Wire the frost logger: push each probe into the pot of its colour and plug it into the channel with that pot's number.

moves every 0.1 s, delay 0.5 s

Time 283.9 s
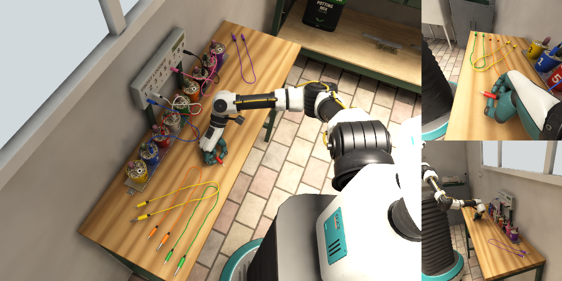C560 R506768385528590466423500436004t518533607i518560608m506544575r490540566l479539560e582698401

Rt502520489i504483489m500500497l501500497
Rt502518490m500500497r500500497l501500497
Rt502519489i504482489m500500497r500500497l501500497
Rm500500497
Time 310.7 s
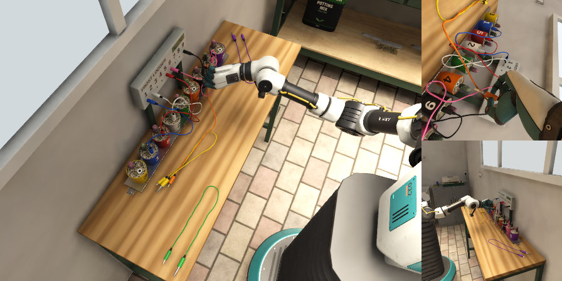C560 R491722450434534567428499430002t518535606i518556608m506546562r489543555l478542551e604712393

Rt502519489i504482488m500500499l500500499
Rt501514492i503486491r500501499
Rt501512494i503488493
hold
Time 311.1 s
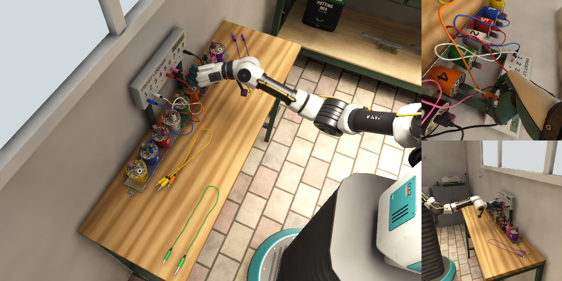C560 R480729455434534567428499430001t518535606i519557608m506546562r489543555l478542551e593709392

Rm500500501r500500501l501500501
R502497498
R502496498
hold
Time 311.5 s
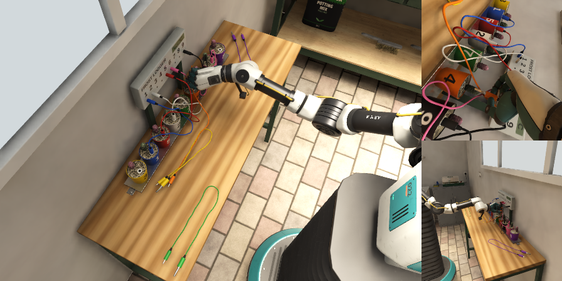C560 R481731455434533568428499430002t518535606i518557608m507546561r490543555l478542550e593709392

hold
hold
R501505499500500499500
R501513499499500497500
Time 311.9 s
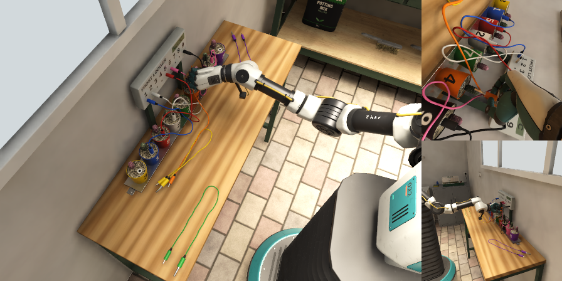C560 R481731455434533567428499430002t518534607i518557608m506546562r490543556l478542551e593709392

R501515499
R501511499
R501509499
R501508498
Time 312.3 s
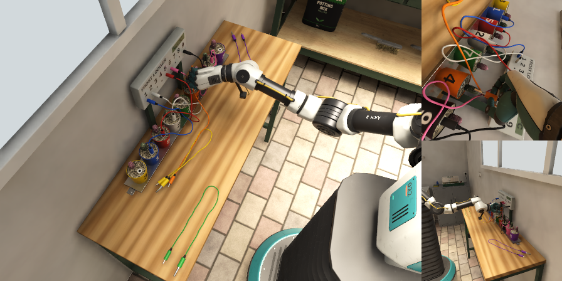C560 R481732455434533568428500430002t518534607i518557608m506546562r490543556l478542551e593709392

R500508498
R501509498
R501505499
Rt502514493i503487492
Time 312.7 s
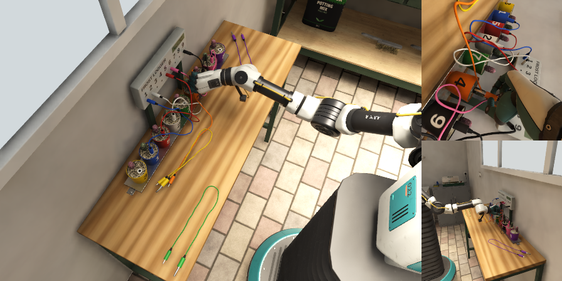C560 R481739456435535567428500430002t518534607i518557608m506546562r490543556l478542551e591708392

Rt502516491i503484490
Rt503518489i504482488
R501502498t503523485i505478484
R501504498t504527480i506475479
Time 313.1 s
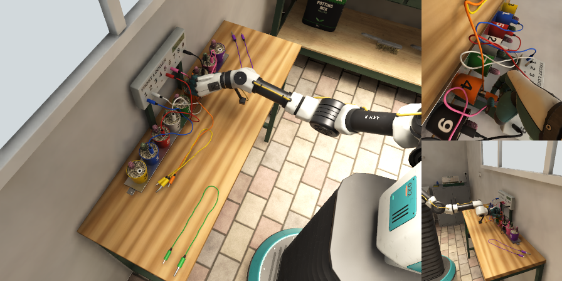C560 R481741456435535567428500430002t517535606i518557608m506546562r490543556l478542551e590708392

R502507498t505529479i507473478
R502508498
R501508498
R501510498500500499500
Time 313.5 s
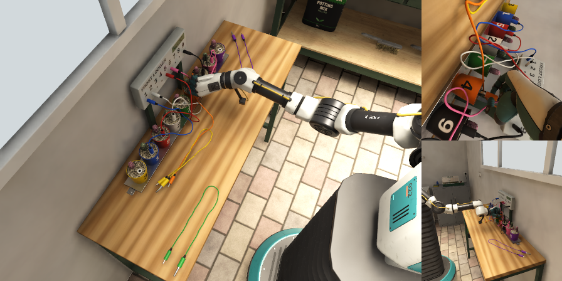C560 R481742456435535567428500430002t517535606i519557608m506546562r490543556l478542551e590708392

R501513498
R502515498
R502518498
R501518498
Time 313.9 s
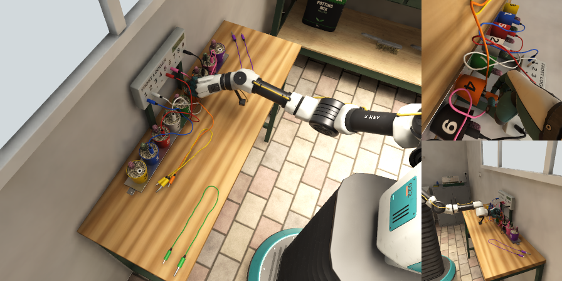C560 R481743456435535568428500430001t517536606i518557608m506546562r490543556l478542551e590707392

R502516497
hold
R501515498
hold
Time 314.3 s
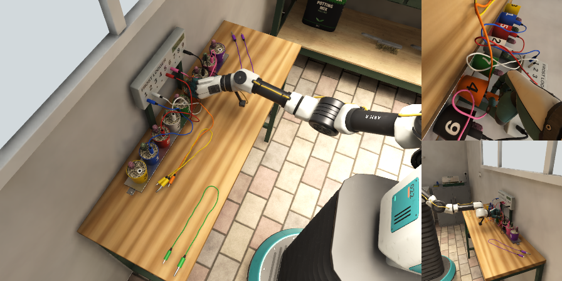C560 R481746456435534568428500431001t516536606i518557608m506546562r490543556l478542551e588706392

hold
R501510497
R501506497
R501502497
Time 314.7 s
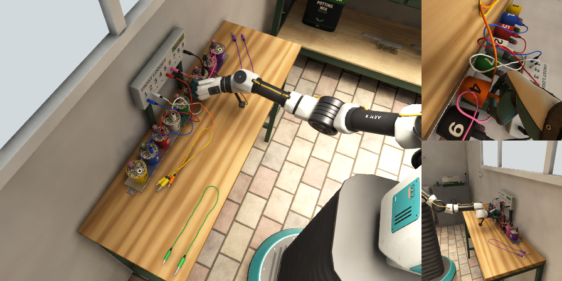C560 R481747456435534568428500431000t514536605i518558608m506546562r490543556l478542551e587705392

R501498497
R501494497
R501491497
R501487498t505526481i506474479
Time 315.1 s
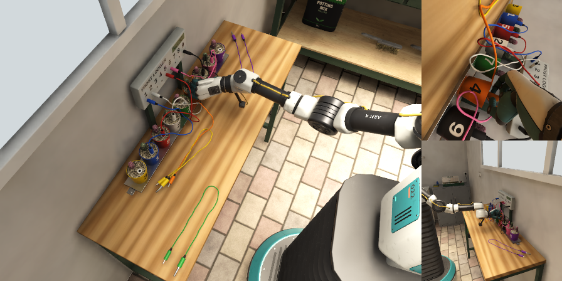C560 R481746456435535567428500431000t514536605i518558609m506546562r490543556l478542551e588706392

R501484498
R501481498t505528479i507473477
R501480497i507472476
R502484497
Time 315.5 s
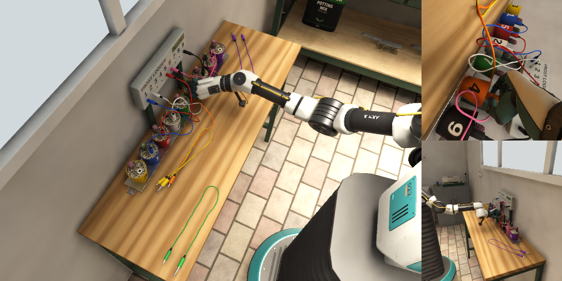C560 R481746456435536567428501430001t516536606i518557609m506546562r490543556l478542551e590708391

R502492498t506527480i507473478
R501495500t505523484i506476482m500500499r500500499l500500499
Rt505519488i505479486m500500498r500501498
Rt504515491i504483489
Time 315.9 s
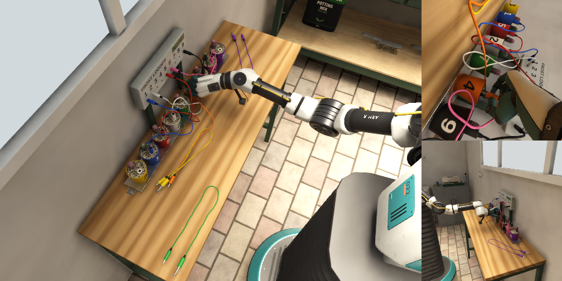C560 R481740456435535568428501430000t516536606i518557609m506546562r490543556l478542551e591708391

Rt503514492i503484490m500499500
Rm500500501r500500501l500500501
hold
R501498498
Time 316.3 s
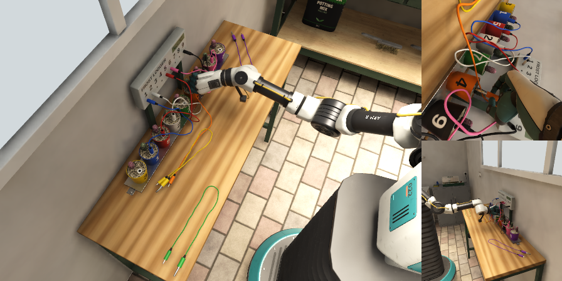C560 R481738456435535567428501430001t516536606i518557609m507546561r490544555l478542550e591708392

R501498497
hold
hold
hold
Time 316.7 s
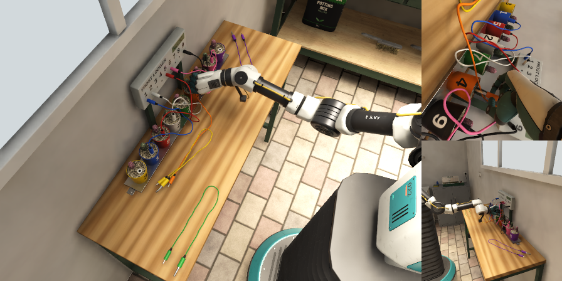C560 R481738456435536567428501430001t516535606i520557609m507545561r490544555l477542550e592708392

hold
hold
hold
R500498499500500505500
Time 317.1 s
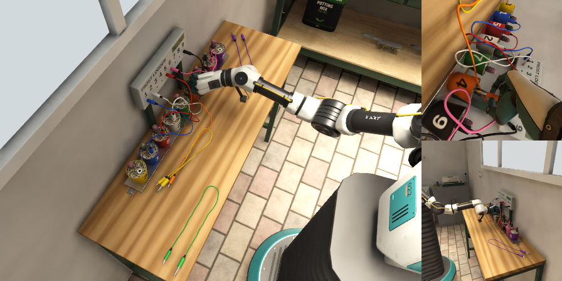C560 R481738455435536567428501430001t516535606i520557609m506546562r490544556l477542550e592709391

R499498500500500510500t503513493i501486491m500500501r500499500l501500500
R496498500500500508500t503512494i501487492
R493498498t503511494i501488493
R496497494t503511495
R502498491t503510495i498489494
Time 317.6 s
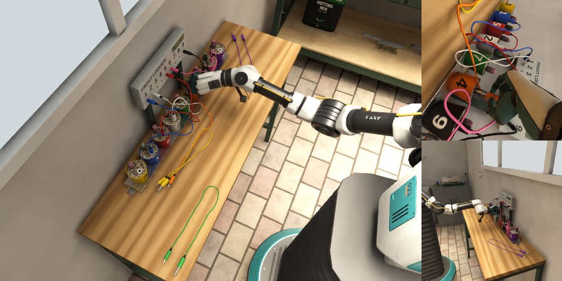C560 R481738455435535567428500430001t516535606i520557609m506546562r490544556l477542550e592709392

R507497492i495491495
R509497495
R509498500
R508498503t503510495
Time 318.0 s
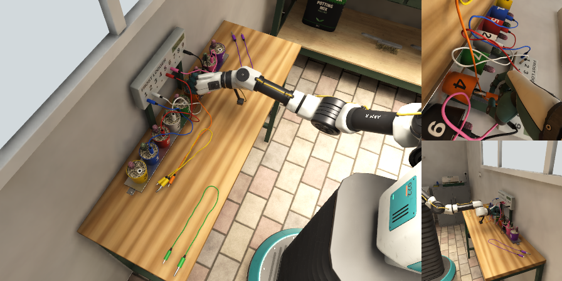C560 R479738455432529567428494430001t515535606i524556609m506546562r490543556l478542550e591708392

R506498505
R504498506
R501497506
R498497506
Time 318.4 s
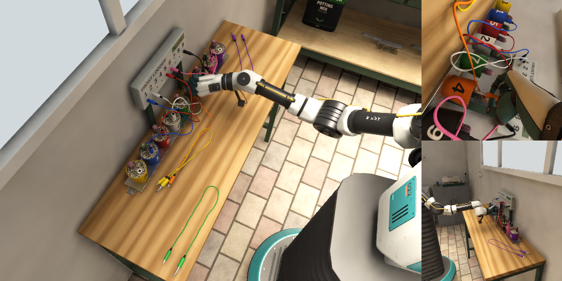C560 R481738453432529567429494430002t516534607i518557609m506546562r490543556l478542550e595710392

R494497504
R493498501
R493498497
R495498494
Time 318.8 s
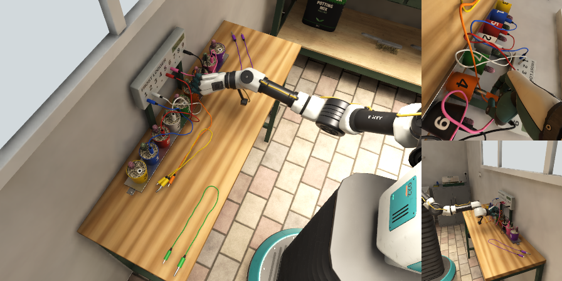C560 R483738456432529567428494430002t516534607i518557609m506546562r490543556l478542550e595709394

R496497492
R498497491
R503496494
R508494498
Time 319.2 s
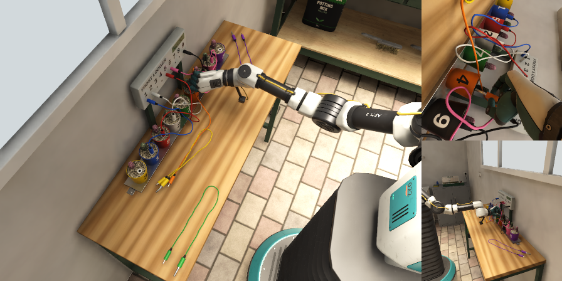C560 R480738458432529567429494430002t516534607i518557609m506546562r490543556l478542550e591706394

R508495500
R504497499
hold
hold
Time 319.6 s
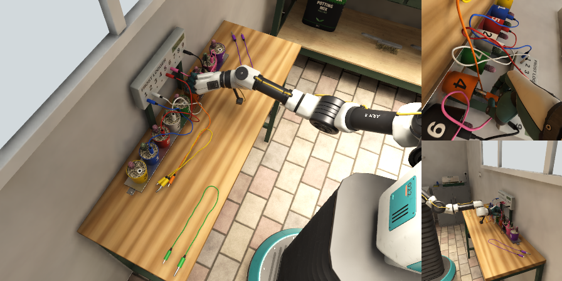C560 R479738456432529567429494430002t516534607i518557609m506546562r490543556l478542550e591708392

hold
hold
R501497498501500498500t502511495i502489494
R502497497502500496500t503513494i503487493
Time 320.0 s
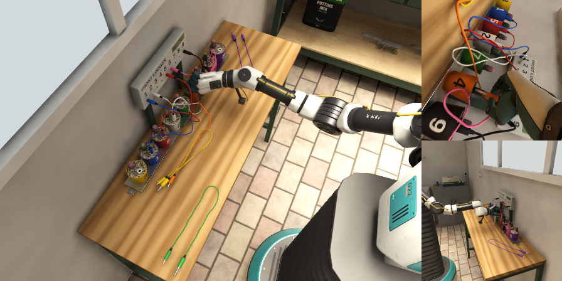C560 R481737456432529567429494430002t516534607i518557609m506546562r490543556l478542550e593708393

R501500497502500497500i503487492
R501504498
R501506499501501499500
R501507499
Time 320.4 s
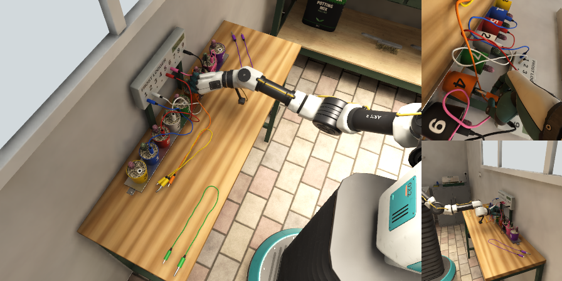C560 R481737456432530567428495430002t516534607i518557609m506546562r490543556l478542550e593708393

R501506498
R501506498
R501503498
R501502498t503514492i503486491
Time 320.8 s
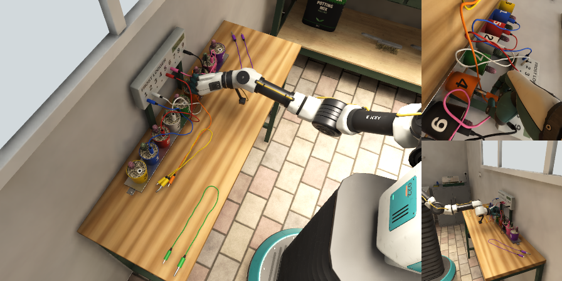C560 R481739456433531568428498431002t516534607i518556609m506546562r490543556l478542550e592709392

Rt503517491i503484490
Rt504519489i504482488
Rt505523485i505478483
R501504498t506528480i506474478
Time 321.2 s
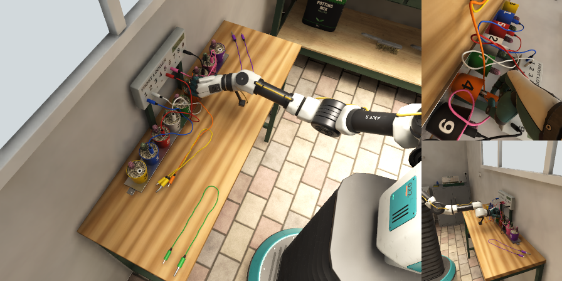C560 R481742456434530569428499431002t516534607i518556609m506546562r490543556l478542550e592708392

R501507498t507529479i507473477
R502509498500499500500
R501509498
R501511498
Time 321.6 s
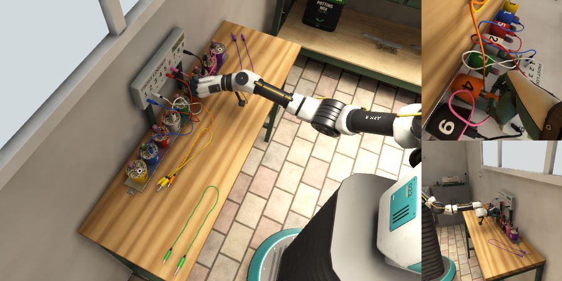C560 R481742456434530568428499431001t515535606i519556609m506546562r490543556l478542550e591708392

R501513497
R502516498
R502518498
R502521498
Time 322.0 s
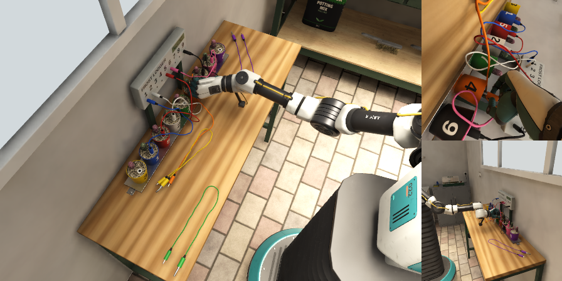C560 R481744456433529568428499430001t515536606i518557609m506546562r490543556l478542550e590707392

R501517497
hold
R501516497499500498500
hold
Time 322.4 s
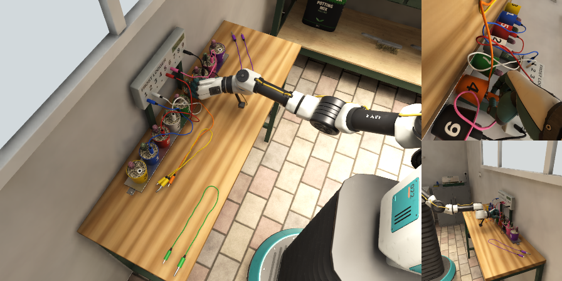C560 R481746456433529568428498430000t515536606i518557609m506546562r490543556l478542550e589706393

hold
R501515497
R501517497
hold
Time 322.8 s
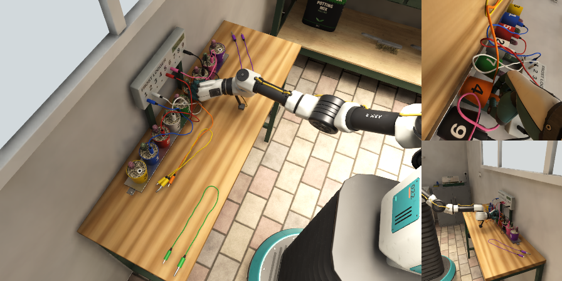C560 R481747456433529568428498430000t514536605i518557609m506546562r490543556l478542550e588705393

hold
hold
R501507497500500499500t508525483i506474480m500499501r500500501l500499501
R501500497500500500500t506514492i503486490m500499505r500500503l500500503
R501498497t505499500i500502497m500499507r500498507l501498504
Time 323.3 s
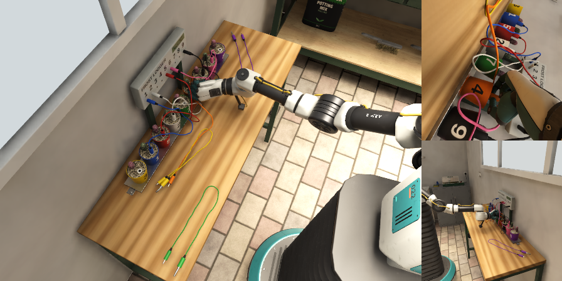C560 R481748456433529568428497430000t513536605i518557608m506546562r490543556l478542550e587704393

Rt504493501i499508499m500498509r500497508l501498505
Rt504492502i498508500m500499507r500498506
R501498496t502492502i498507501m500500502r500499503
R505496493t501498500i500502500m500501502r500500502l500500502
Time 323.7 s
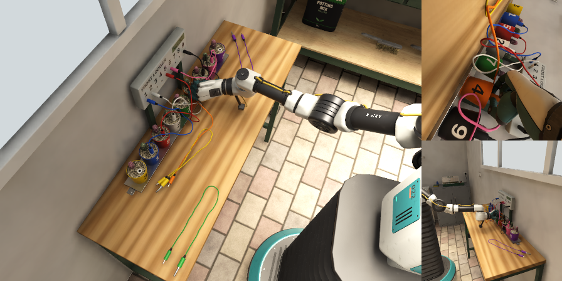C560 R481747456433529568428497430000t513536605i519557609m506545564r490543557l478542552e589706393

R510494490t500501499
R513492487t499502499l500500502
R514488486i500499500
R517482485
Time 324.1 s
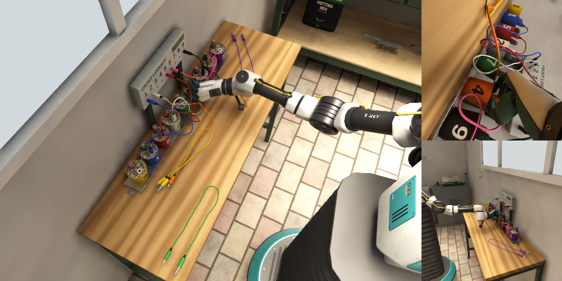C560 R481748456433529568428497430010t518529607i518565608m507543573r490540565l479540556e590707392

R521476483l501500501
R526472482
R529471483
R526474486
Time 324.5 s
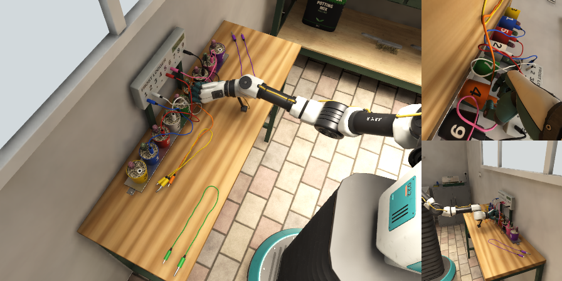C560 R485746452433529568428497430011t518529606i518566607m507544574r490540566l478540558e598713390

R519481489
R510489493
hold
hold
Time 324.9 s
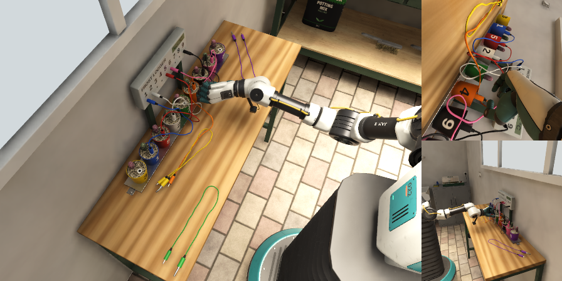C560 R494736445433529568428498430011t517529606i518565608m507544574r490540566l479540559e614718389

hold
hold
hold
R500498500
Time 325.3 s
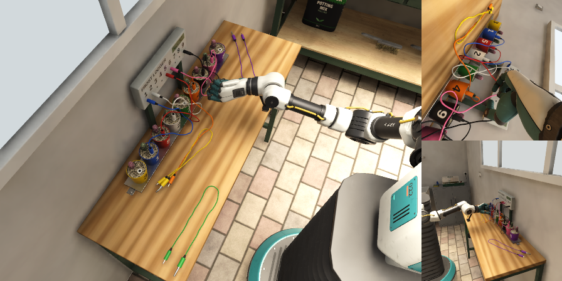C560 R501730442433529568428497430011t517529606i518565608m507544574r490540566l479540559e621718390

hold
R500499500
R500499499
hold
hold
